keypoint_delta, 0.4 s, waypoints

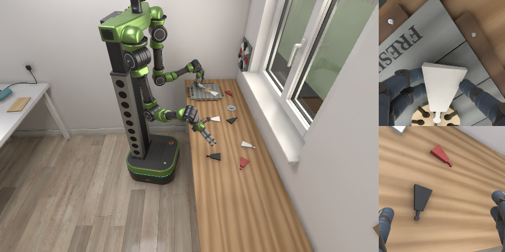R 142 937 898, 62 71 -35, 14 -53 -84, 126, tips 0 -75 146, 12 74 147, -12 74 147. L 111 1046 1741, -1 100 -1, 63 2 78, 43, tips 0 32 145, 12 -30 147, -12 -26 147. Base. Camera 1092, 1 67 74, 100 -1 0

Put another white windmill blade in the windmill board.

R501500499498501500499502500i500500500m500500500 L500505498492499490509499512t500492498i500506499m500506499 B500500500
